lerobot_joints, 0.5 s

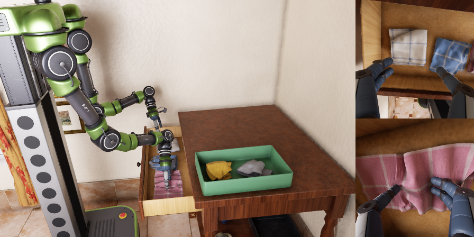R joints -33 14 59 -35 -105 -48, 440 -72 638, -1 -12 -99, 13 98 -12, 63, tips 0 -39 146, 12 42 146, -12 41 146. L joints 23 -5 104 42 -106 67, 443 285 762, 21 -2 -98, -8 -100 0, 90, tips 0 54 146, 12 -53 147, -12 -52 147. Torso joints 601. Base. Camera 363 -1187 1542, 12 89 -43, 99 -16 -5
{"right_j1.pos": -33.3, "right_j2.pos": 14.0, "right_j3.pos": 59.1, "right_j4.pos": -34.7, "right_j5.pos": -104.8, "right_j6.pos": -48.1, "right_grip.pos": 50, "right_thumb_x.pos": 0.0, "right_thumb_y.pos": -38.8, "right_thumb_z.pos": 145.5, "right_index_x.pos": 11.5, "right_index_y.pos": 41.5, "right_index_z.pos": 145.8, "right_middle_x.pos": -11.5, "right_middle_y.pos": 41.4, "right_middle_z.pos": 145.9, "left_j1.pos": 23.4, "left_j2.pos": -5.0, "left_j3.pos": 103.8, "left_j4.pos": 41.9, "left_j5.pos": -105.9, "left_j6.pos": 66.7, "left_grip.pos": 71, "left_thumb_x.pos": 0.0, "left_thumb_y.pos": 54.2, "left_thumb_z.pos": 145.6, "left_index_x.pos": 11.5, "left_index_y.pos": -52.5, "left_index_z.pos": 146.9, "left_middle_x.pos": -11.5, "left_middle_y.pos": -52.3, "left_middle_z.pos": 146.9, "t1.pos": 600.6, "forward.pos": 0.0, "left.pos": 0.0, "turn_left.pos": 0.0}

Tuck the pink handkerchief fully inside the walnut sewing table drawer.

{"right_j1.pos": -31.7, "right_j2.pos": 12.0, "right_j3.pos": 61.8, "right_j4.pos": -33.8, "right_j5.pos": -103.2, "right_j6.pos": -49.6, "right_grip.pos": 67, "right_thumb_x.pos": 0.0, "right_thumb_y.pos": -45.9, "right_thumb_z.pos": 145.5, "right_index_x.pos": 11.5, "right_index_y.pos": 55.7, "right_index_z.pos": 145.8, "right_middle_x.pos": -11.5, "right_middle_y.pos": 54.7, "right_middle_z.pos": 145.9, "left_j1.pos": 23.4, "left_j2.pos": -4.9, "left_j3.pos": 103.8, "left_j4.pos": 41.9, "left_j5.pos": -105.9, "left_j6.pos": 66.8, "left_grip.pos": 71, "left_thumb_x.pos": 0.0, "left_thumb_y.pos": 54.0, "left_thumb_z.pos": 145.9, "left_index_x.pos": 11.5, "left_index_y.pos": -52.4, "left_index_z.pos": 147.0, "left_middle_x.pos": -11.5, "left_middle_y.pos": -52.7, "left_middle_z.pos": 146.9, "t1.pos": 600.3, "forward.pos": 0.0, "left.pos": 0.0, "turn_left.pos": 0.0}
